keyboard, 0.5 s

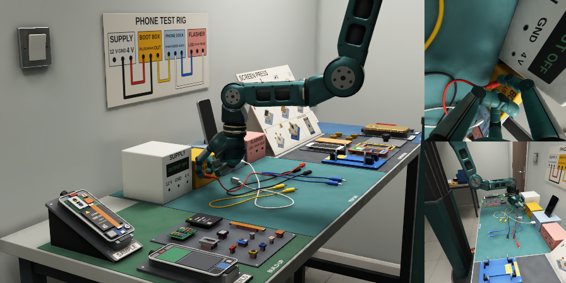R -18 413 1445, -48 76 43, -51 -65 57, 28, tips 0 30 107, 11 6 153, -22 12 153. Base. Camera 454, 0 22 98, 100 1 0

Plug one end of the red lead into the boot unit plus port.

> d16 f2 s5 q10 l4
